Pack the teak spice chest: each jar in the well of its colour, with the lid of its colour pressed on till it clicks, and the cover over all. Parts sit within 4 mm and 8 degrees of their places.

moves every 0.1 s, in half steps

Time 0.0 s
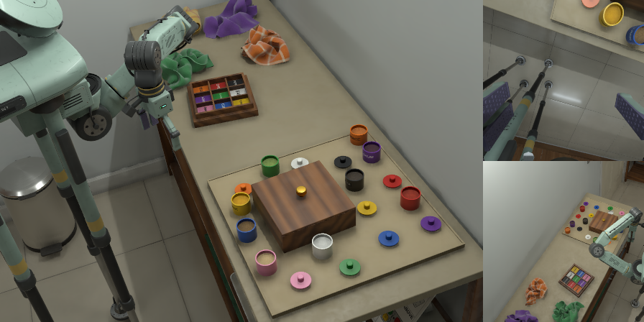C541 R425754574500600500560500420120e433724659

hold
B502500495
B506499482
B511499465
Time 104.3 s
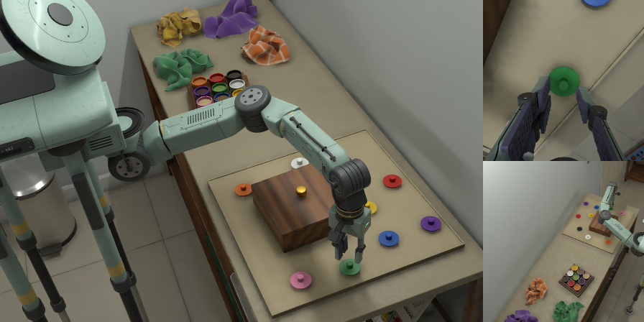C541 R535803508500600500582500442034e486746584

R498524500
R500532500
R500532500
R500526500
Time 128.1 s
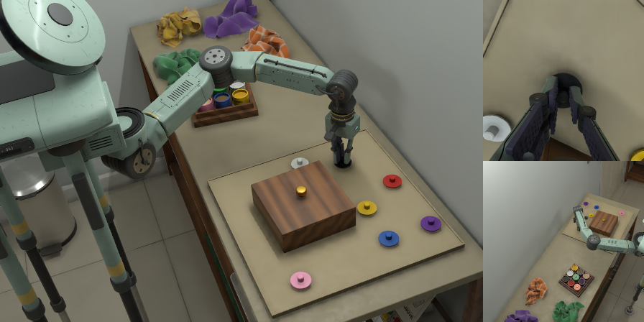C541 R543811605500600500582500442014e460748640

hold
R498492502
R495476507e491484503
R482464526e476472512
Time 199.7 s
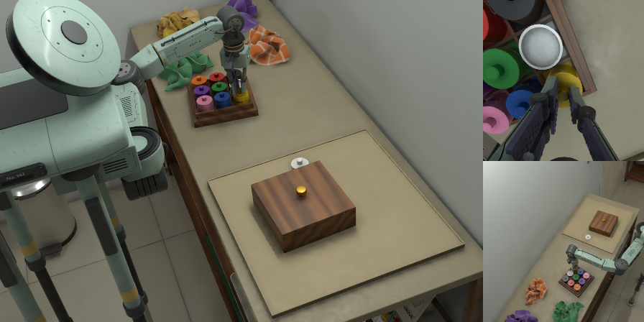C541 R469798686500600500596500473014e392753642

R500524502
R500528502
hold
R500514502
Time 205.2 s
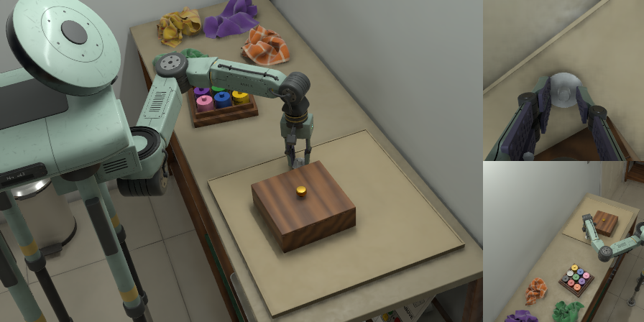C541 R511811608500600500596500473033e428751642

hold
hold
R500500500500500500467
hold
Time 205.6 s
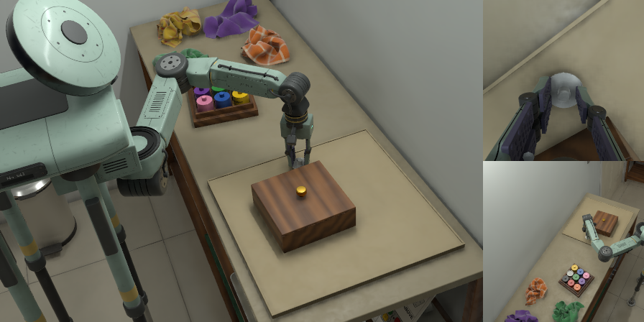C541 R511811608500600500596500473029e428751642

hold
hold
hold
hold
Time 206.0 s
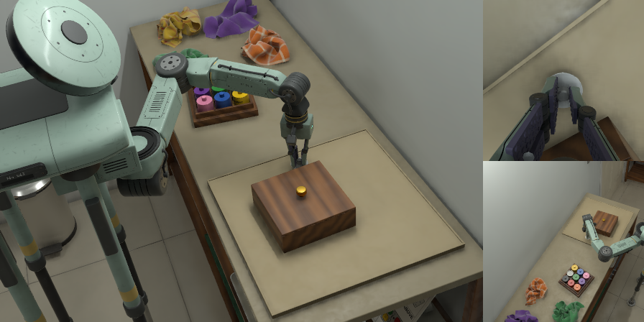C541 R511811608500600500596500473014e428751642

hold
hold
R500496502
R497484506
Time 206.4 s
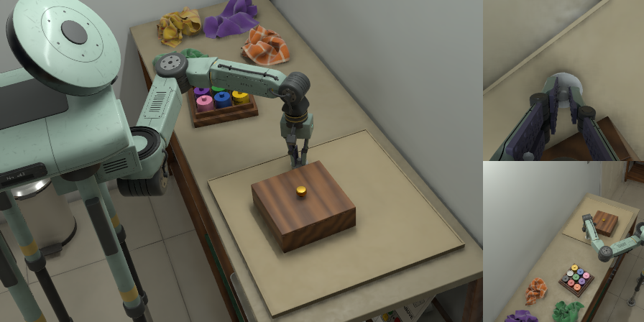C541 R511811608500600500596500473014e428751642

R492468515e486480498
R479458541e465476501
R467456572e447484504
R458462589e437492504
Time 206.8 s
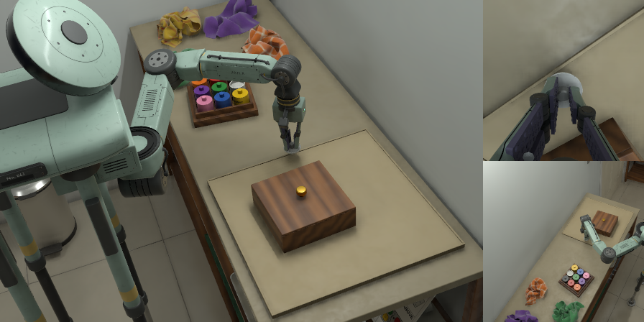C541 R506802619500600500596500473014e421747642

R455468594e439496503
R455474594e443498501
R455478594e447498500
R453478596e456496497
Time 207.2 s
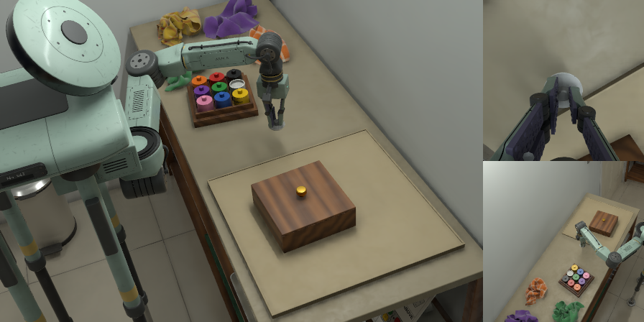C541 R496796640500600499596500473014e407747643

R455478594e460496496
R452478598e464498496
R455478596e470496495
R455478596
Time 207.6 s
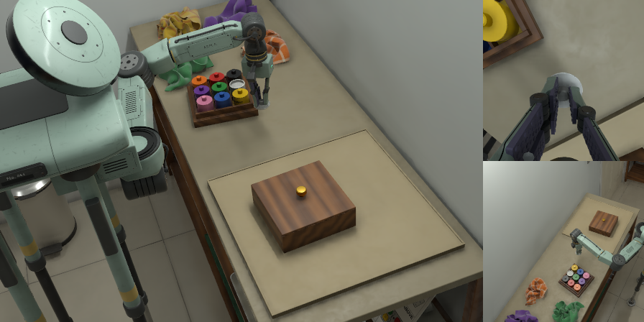C541 R486791661500600499596500473014e400746642

R455478594
R455476596e488494496
R453478596e496490497
R455482594e504492499
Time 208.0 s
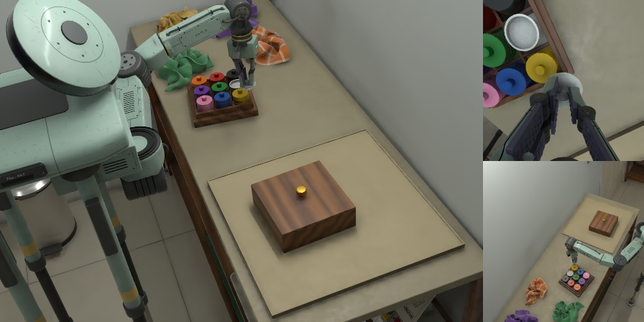C541 R475786682500600499596500473014e398746641

R455486594e510494500
R458498591
R463510581
R478524549
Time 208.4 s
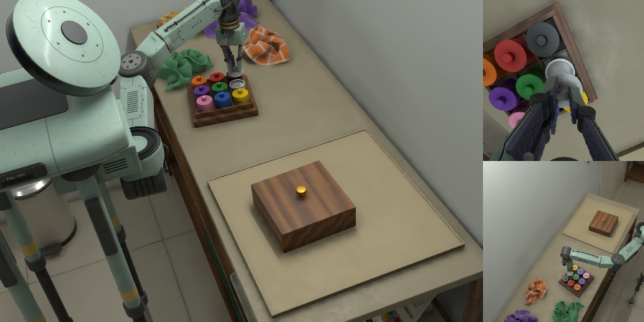C541 R466787700500600499596500473014e401746642

R493530517
R502520500
hold
R500500500
hold
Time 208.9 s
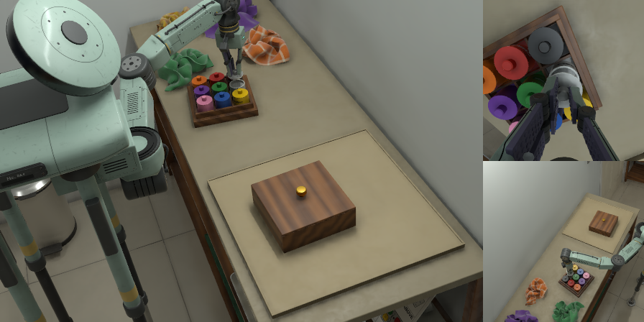C541 R466790701500600500596500473014e401749642

R500502500
R502514500
R502528498
R500534498e490512500
